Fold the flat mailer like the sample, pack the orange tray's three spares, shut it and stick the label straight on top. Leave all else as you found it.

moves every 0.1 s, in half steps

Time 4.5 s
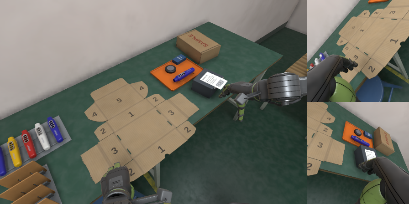C550 R571629353500600500468500595096t515488623i521606624m504606625r487607622l472604602e653599343 L478642285501600499532499405096t515512623i521394624m504394625r487393622l472396602e494644208

R503498500 L503498500
R503494500 L503494500
R503484500e497486500 L501482499e500486500
R501470499e497470500 L501468499e501472499
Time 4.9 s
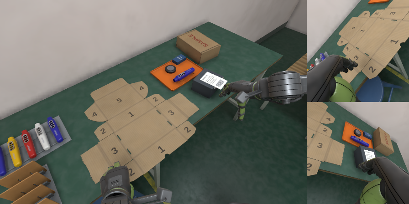C550 R571626353500600500468500595096t515488623i521606624m504606625r487607622l472604602e653598343 L478640285501600499532499405096t515512623i521394624m504394625r487393622l472396602e494643209

R501456499e497458500 L503456500e500460500
R501448499e496454498 L503448500e499454501
R503446500e497452497 L501446499e497452503
R503454500e499456499 L501454499e500458500
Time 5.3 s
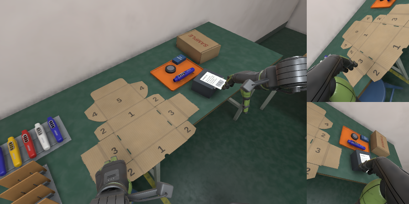C550 R571615353500600500468500595096t515488623i521606624m504606625r487607622l472604602e653588343 L478629285501600499532499405096t515512623i521394624m504394625r487393622l472396602e493633209

R503460497e497460500 L503458500e500462500
R501458499e497460500 L503456500e500460500
R501458499e497460500 L501456499e501460499
R503458500e500458500 L501458499e501460499
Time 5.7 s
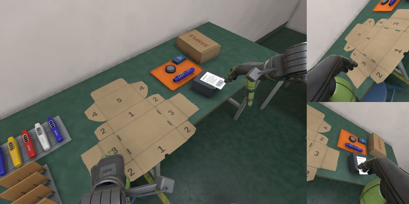C550 R571607353500600500468500595096t515488623i521606624m504606625r487607622l472604602e653579343 L478620285501600499532499405096t515512623i521394624m504394625r487393622l472396602e493624209

R504458499e499458499 L503458500e501462499
R504456499e499460499 L504458499e500462500
R503460497e497462500 L503460497e500464500
R501466499e497466500 L501464499e503468500
